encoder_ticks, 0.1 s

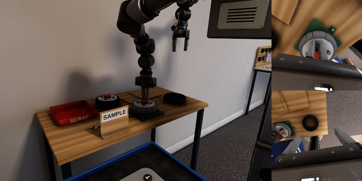R joints 114 43 -121 124 -69 7 -2, 440 -300 1170, 0 0 -100, -19 -98 0, 110. L joints 75 -5 -119 71 -60 -6 89, 483 9 914, 0 0 -100, -98 -19 0, 13. Torso joints 945. Base. Camera -58 769 1255, 60 -74 -30, -78 -63 1
3341,2543,676,3460,1261,2123,2026,110,2902,1995,699,2854,1371,1985,3055,13,945,0,0,2048

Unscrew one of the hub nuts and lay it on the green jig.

3341,2543,676,3462,1261,2122,2027,110,2863,2013,782,2832,1312,1933,3356,9,946,0,0,2048
